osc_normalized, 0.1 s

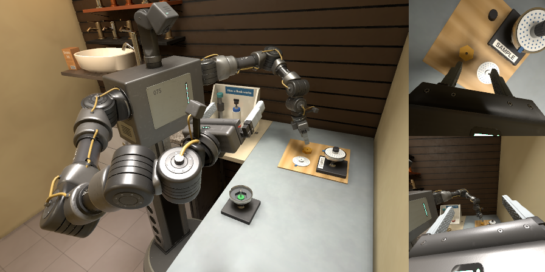R 553 -147 586, -20 97 17, 97 16 19, 110. L 451 568 118, 25 19 -95, 62 -78 0, 64. Base. Camera 853 -527 803, -63 59 -50, 72 69 -9

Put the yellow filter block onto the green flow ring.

[0.000, 0.000, 0.000, 0.000, 0.000, 0.000, -1.00, 0.001, 0.072, -0.085, -0.002, -0.004, 0.019, -0.16, 0.000, 0.000, 0.000]
